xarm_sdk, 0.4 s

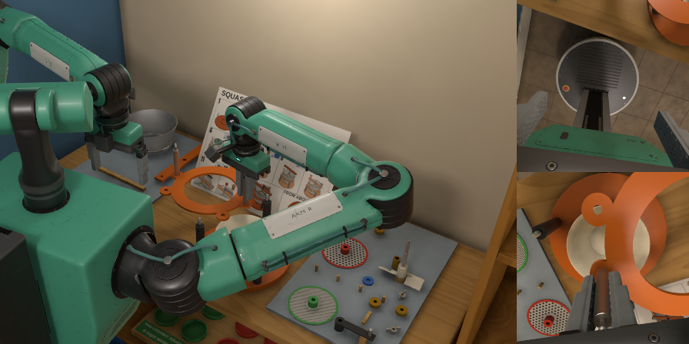R 472 -193 215, 0 -1 -100, 31 95 -1, 14. L 285 18 328, 1 0 -100, 0 -100 0, 110. Base. Camera -575 -683 1108, 74 33 -58, 42 -91 3
right.set_servo_cartesian([471.7, -192.8, 215.0, -179.4, 0.1, 162.2])
right.set_gripper_position(105)
left.set_servo_cartesian([285.0, 18.4, 327.6, 179.8, -0.4, 0.1])
left.set_gripper_position(850)
base.move(0.0, 0.0, 0.0)

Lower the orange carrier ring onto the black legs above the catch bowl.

right.set_servo_cartesian([468.1, -225.1, 201.7, -179.9, 0.3, 162.1])
right.set_gripper_position(2)
left.set_servo_cartesian([284.9, 18.2, 327.6, 179.8, -0.4, 0.1])
